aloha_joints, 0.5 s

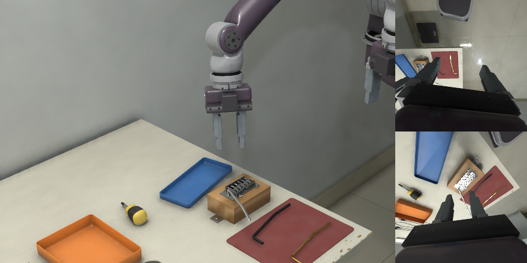R joints -3 49 16 59 15 51 -66, 601 -116 154, 8 20 -98, -87 49 3, 38. L joints -10 7 13 110 0 50 10, 394 128 280, 0 0 -100, 0 100 0, 94. Torso joints 753. Camera 1310 887 849, -47 -74 -48, -84 54 -2
[-0.181, 0.126, 0.223, 1.916, -0.002, 0.876, 0.182, 1.00, -0.053, 0.852, 0.280, 1.037, 0.258, 0.892, -1.160, 0.40, 0.753]

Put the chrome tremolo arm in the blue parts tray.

[-0.181, 0.125, 0.223, 1.917, -0.001, 0.877, 0.181, 1.00, -0.101, 1.069, 0.220, 0.839, 0.300, 0.924, -1.336, 0.40, 0.753]
